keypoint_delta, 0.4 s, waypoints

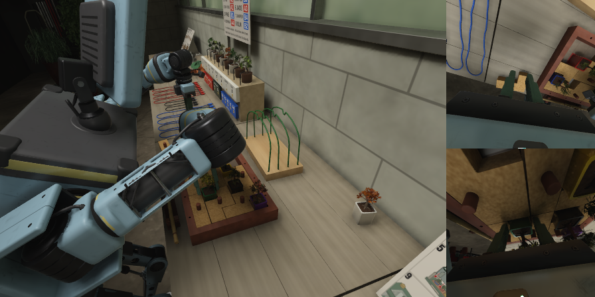R -94 536 561, 16 85 -50, 95 0 31, 52. L -180 410 931, 1 100 -2, 42 -2 -91, 23. Base. Camera 601, -4 56 83, 100 8 0

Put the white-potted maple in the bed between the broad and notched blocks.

R499492505499499500499499500 B500500500
